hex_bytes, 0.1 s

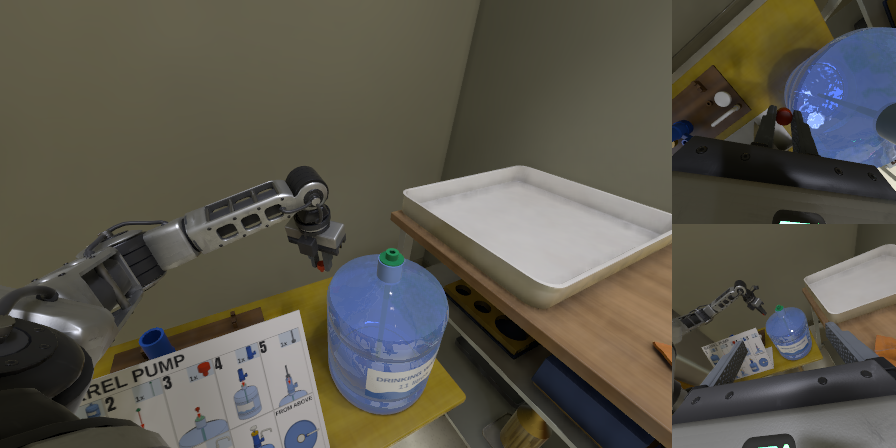R 338 113 20, -35 33 87, 93 11 34, 110. L -32 396 464, 9 98 20, 91 0 -41, 21. Base. Head 34 32. Camera 1266, 0 53 85, 100 0 0

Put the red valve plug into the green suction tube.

8008008008008008000008758DE74B7E7803872D35800800800800800
